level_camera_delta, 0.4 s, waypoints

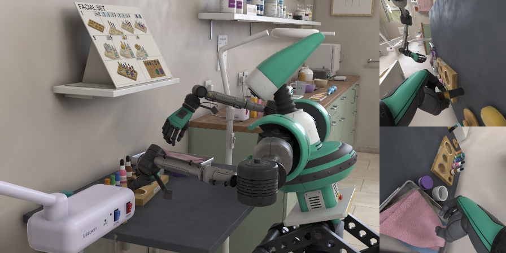R -48 451 2094, -21 90 39, -60 20 -78, 26, tips 15 26 124, 21 68 125, 4 67 125, -13 67 122, -27 70 109. L -162 480 1540, -67 61 42, -54 -1 -84, 9, tips 15 -29 124, 16 -60 126, 7 -45 62, -10 -42 56, -22 -42 51. Base. Camera 1343, 0 18 98, 100 -2 0

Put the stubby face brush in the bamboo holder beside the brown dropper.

R500500500t500500500i500500500m500500500r500500500l500500500 L500478535501492500491t503484496i502515495m500500500r500499500l500500500 B500500500
